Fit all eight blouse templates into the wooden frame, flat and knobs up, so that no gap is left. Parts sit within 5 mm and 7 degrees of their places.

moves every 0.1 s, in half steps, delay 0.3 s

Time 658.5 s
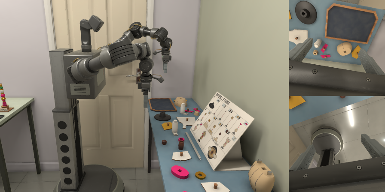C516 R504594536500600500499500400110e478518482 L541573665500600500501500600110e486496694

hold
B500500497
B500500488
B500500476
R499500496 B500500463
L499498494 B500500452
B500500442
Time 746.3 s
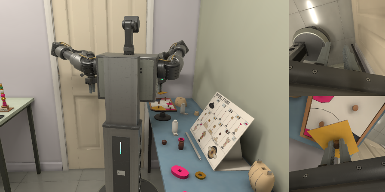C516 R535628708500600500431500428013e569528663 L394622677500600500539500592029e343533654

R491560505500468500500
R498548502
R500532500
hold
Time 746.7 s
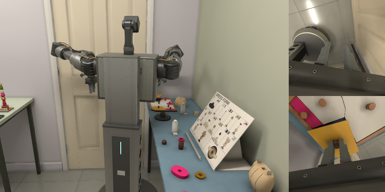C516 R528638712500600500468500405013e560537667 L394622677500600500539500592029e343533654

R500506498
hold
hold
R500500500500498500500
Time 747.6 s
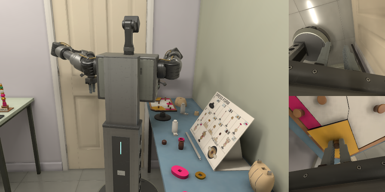C516 R528644712500600500472500404013e559542668 L394622677500600500539500592029e343533654

R500508500
R500506500
hold
hold
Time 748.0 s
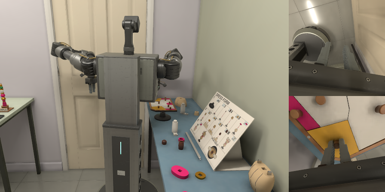C516 R528646712500600500472500404013e559543668 L394622677500600500539500592029e343533654

R500502500500500500518
hold
hold
hold
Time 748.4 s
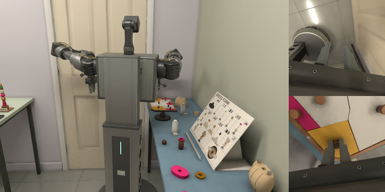C516 R528646712500600501472501404013e559544668 L394622677500600500539500592029e343533654

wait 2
R500490498500500500505
R500478498
R500456498
R501438494
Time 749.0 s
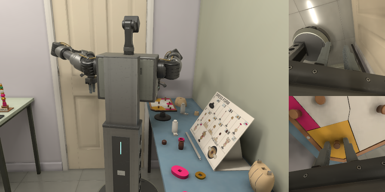C516 R528647712500600500472501404031e559544668 L394622677500600500539500592029e343533654

R503418482
R507408471
R508406461
R511410459
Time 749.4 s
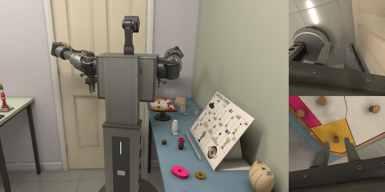C516 R528638711500600501472501404036e560539668 L394622677500600500539500592029e343533654

R510424465
R506440473
R505460481
R502474488
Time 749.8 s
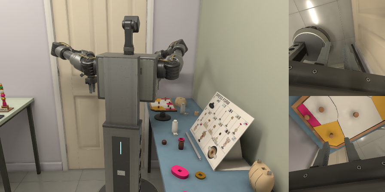C516 R530621704500600501472501404036e567526663 L394622677500600500539500592029e343533654

R501488494
hold
R500500498
hold
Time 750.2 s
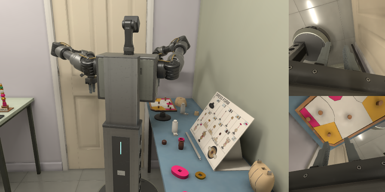C516 R530614701500600501472501404036e570520660 L394622677500600500539500592029e343533654

hold
hold
hold
hold
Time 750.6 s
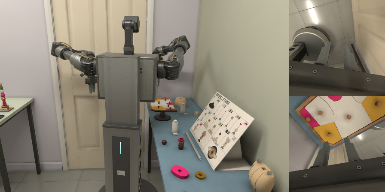C516 R530613701500600501472501404036e571519660 L394622677500600500539500592029e343533654

hold
hold
hold
hold
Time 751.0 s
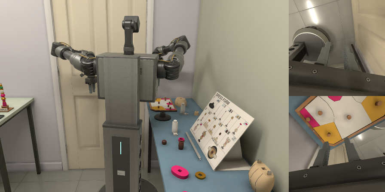C516 R531613701500600501472501404036e571519660 L394622677500600500539500592029e343533654

done
